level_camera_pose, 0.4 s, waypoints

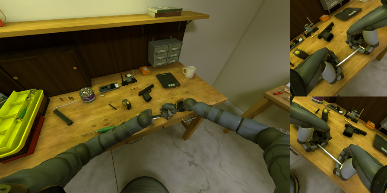R 131 618 404, -21 97 -15, -57 0 82, 2, tips 20 33 107, 19 55 109, 7 44 74, -10 40 66, -21 39 59. L 46 617 371, 24 97 3, 11 0 -99, 6, tips 17 -31 106, 18 -59 108, 6 -43 74, -10 -40 66, -21 -39 60. Head 3 46. Camera 615, 0 72 69, 100 0 0
R533654351479597485443500582002t500500500i500500500m500500500r500500500l500500500 L511654343524597503511500401006t500500500i500500500m500500500r500500500l500500500 E500500

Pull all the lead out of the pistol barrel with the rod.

R536656352479597485442500582000t497507500i500501499m500500499r500501500 L512655343524597503511500401000t500495500i501502500r500499499
